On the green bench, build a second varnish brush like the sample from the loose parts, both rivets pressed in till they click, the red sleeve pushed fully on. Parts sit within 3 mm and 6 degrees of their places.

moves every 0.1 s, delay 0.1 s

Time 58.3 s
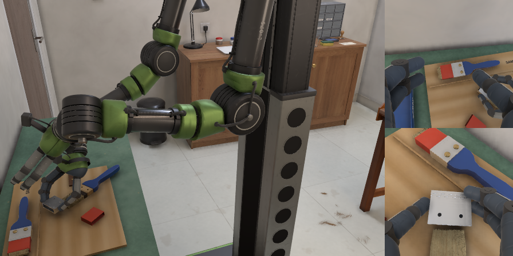C527 R402656446458569441412484545045t500468646i512527646m488533647e476575527 L408608412430571494492500600061t500539646i512461647m488461647e527579433

R501500501t500506499i500498500m500492499
R500507501500499500500m500491499
R500513501t500507498i500497499
R500515502t500506499i500498500m500492499
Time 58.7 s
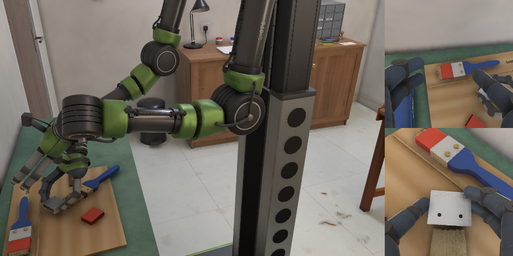C527 R402657446458569441412484544044t500469646i512527646m488533647e475575526 L408608412430571494492500600061t500539646i512461647m488461647e527579433

R501512502500499500500t500504499i500501500m500493499
R502507503t500503500
R503502504t500502500m500494499
R505500507
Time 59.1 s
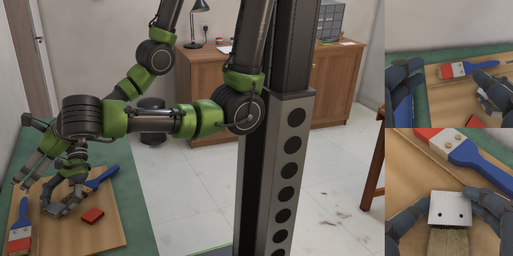C527 R401661446459568440411484543044t500469645i512526646m488533647e472573525 L408608412430571494492500600061t500539646i512461647m488461647e527579433

R507500510
R509500512501500500500t500503499m500493498
R510500514502500499500t500504499m500492498
R511500515503500499500
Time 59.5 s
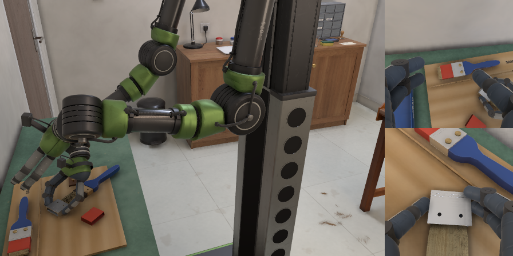C527 R403661449459569440411484543044t500468646i512527646m488533647e474575527 L408608412430571494492500600061t500539646i512461647m488461647e527579433

R510499515503500498500t500506499i500499500m500491499
R508499511t500507499i500498500
Rm500490499
Rt500506499m500491499
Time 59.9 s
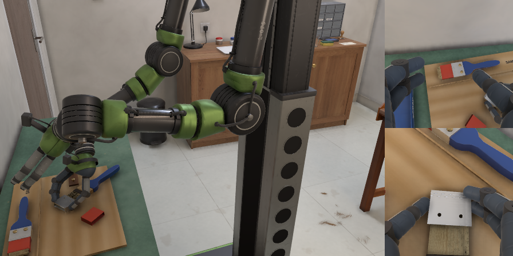C527 R406661454460571442411485543044t500469645i512526646m488533647e479577530 L408608412430571494492500600061t500539646i512461647m488461647e527579433

Rt500504499i500501500m500492498
Rt500503500m500493499
Rt500502500i500503501m500494499
R501499501501500500500
R502499503
R504500504
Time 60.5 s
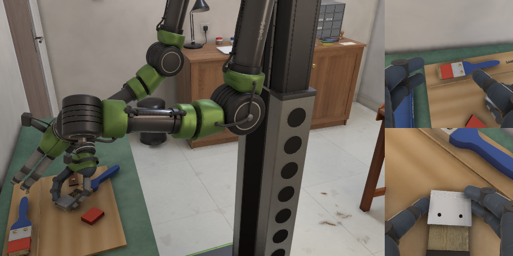C527 R406661454460572443411485543045t500468646i512527647m488533647e479577530 L408608412430571494492500600061t500539646i512461647m488461647e527579433

R505500506i500500499
R505500507
R506500508m500493499
R506500508t500505499i500499500m500492499
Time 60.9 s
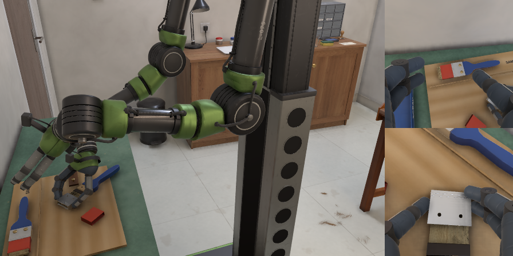C527 R408661456460572443411485543045t500468646i512527646m488533647e481577531 L408608412430571494492500600061t500539646i512461647m488461647e527579433

R506500508499500501500t500506499i500498500m500491498
R505499506494499504500
R504499505489499507500
R504499505485499509500t500505499m500493499
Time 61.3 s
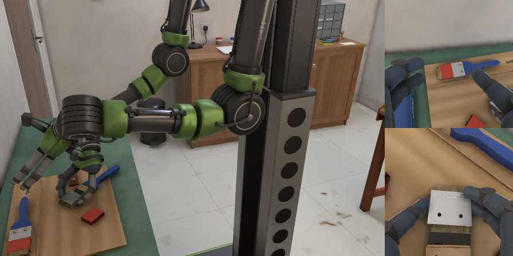C527 R409661458459569440411484543044t500469646i512526646m488533647e484578533 L408608412430571494492500600061t500539646i512461647m488461647e527579433

R503499505485499509500t500504499i500501500
R503499505489500507500t500503499m500494499
R502499504
R503499505t500504499m500492498
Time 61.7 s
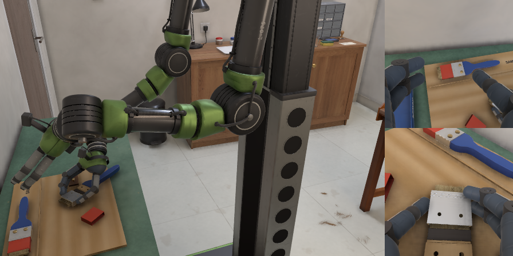C527 R410661459453555430412483545044t500468645i512526646m488533647e486579535 L408608412430571494492500600061t500539646i512461647m488461647e527579433

R504499506t500507499i500498500m500490498
R506499507t500508499i500497500
R506499507m500490498
Ri500499500m500491499
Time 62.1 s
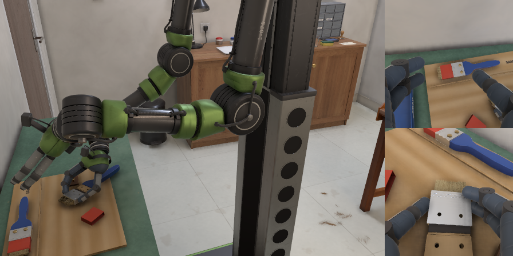C527 R411661461453554430413483545043t500469645i512524646m488533646e487579536 L408608412430571494492500600061t500539646i512461647m488461647e527579433

Rt500505499i500501500m500492499
Rt500503499i500503500m500493499
Rt500502500m500493499
Rt500502500i500503500m500494499
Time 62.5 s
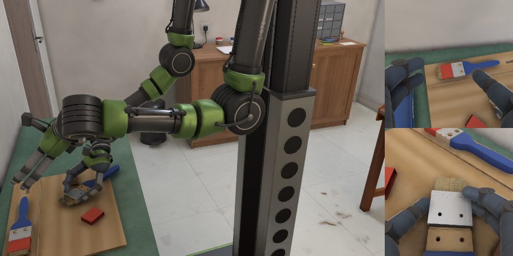C527 R412661462453554430413483545044t500469645i512526646m488533647e489579537 L408608412430571494492500600061t500539646i512461647m488461647e527579433

Rt500504500i500501501m500492499
Rt500506499i500499500m500491499
Rt500507498i500497499m500490498
R501500501498500501500t500506499i500498500m500492499
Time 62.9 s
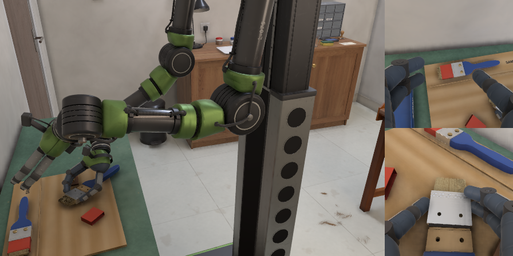C527 R412661462453554430413483545044t500469646i512527646m488533647e489579537 L408608412430571494492500600061t500539646i512461647m488461647e527579433

R501501501497499502500t500504499i500501500m500493499
R500502501500499500500
R500501500505500497500t500503500m500494499
R500501500507500496500m500493499
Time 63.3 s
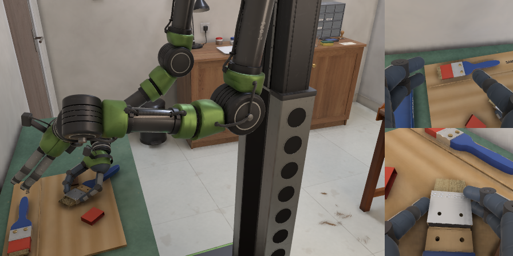C527 R412661462453553429412483545044t500469645i512527646m488533647e488579537 L408608412430571494492500600061t500539646i512461647m488461647e527579433

R502500501t500505499i500499500m500492498
R503500503
R504500505m500493499
R505500507
